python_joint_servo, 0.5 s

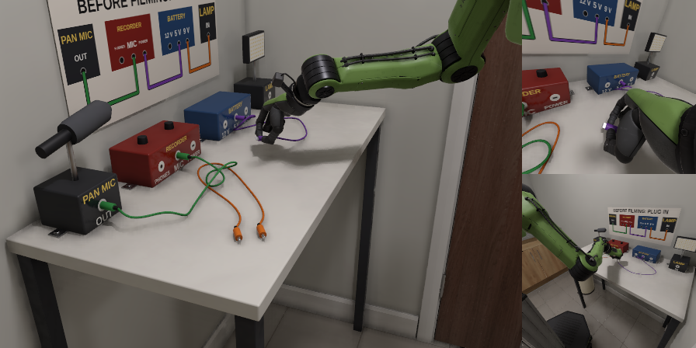R joints -14 43 107 -68 103, 437 -447 37, 41 7 -91, 25 -97 4, 0, tips 14 37 106, 19 58 109, 7 44 64, -11 43 56. Torso joints 788. Base. Camera 452 580 419, -1 -91 -41, -100 2 -2
arm.servo_j([-0.240, 0.745, 1.863, -1.180, 1.805])
arm.gripper.move(0.000)
arm.move_thumb(0.014, 0.037, 0.106)
arm.move_index(0.019, 0.058, 0.109)
arm.move_middle(0.007, 0.044, 0.064)
arm.move_ring(-0.011, 0.043, 0.056)
torso.move(0.788)
base.move(0.000, 0.000, 0.000)

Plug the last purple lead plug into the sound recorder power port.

arm.servo_j([-0.241, 0.746, 1.863, -1.180, 1.806])
arm.move_thumb(0.016, 0.043, 0.103)
arm.move_index(0.020, 0.052, 0.106)
arm.move_middle(0.006, 0.044, 0.064)
base.move(0.000, 0.000, -0.001)
